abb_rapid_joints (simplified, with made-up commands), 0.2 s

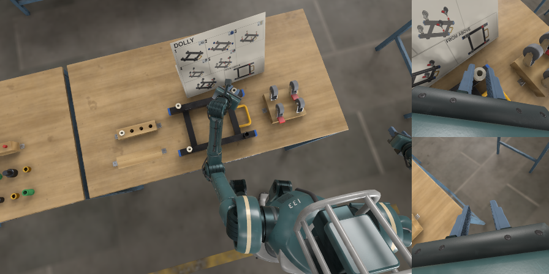R joints 83 100 -72 138 -118 75 62, 393 -421 1060, 64 -25 -73, -36 -93 0, 38. L joints 33 15 1 101 38 -90 160, 593 226 980, 64 -39 -67, -52 -86 0, 23. Torso joints 388. Base. Camera 196 344 1990, 17 1 -98, 2 -100 0
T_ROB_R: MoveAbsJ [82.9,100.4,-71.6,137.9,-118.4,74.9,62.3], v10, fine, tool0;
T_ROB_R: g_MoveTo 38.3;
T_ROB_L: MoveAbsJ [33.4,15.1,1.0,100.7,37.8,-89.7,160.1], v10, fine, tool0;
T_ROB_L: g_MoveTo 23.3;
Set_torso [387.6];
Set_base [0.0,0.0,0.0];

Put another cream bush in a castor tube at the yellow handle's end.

T_ROB_L: MoveAbsJ [32.5,14.5,0.6,99.2,37.0,-87.2,159.1], v80, fine, tool0;
T_ROB_L: g_MoveTo 0.4;
Set_base [0.0,0.1,0.0];
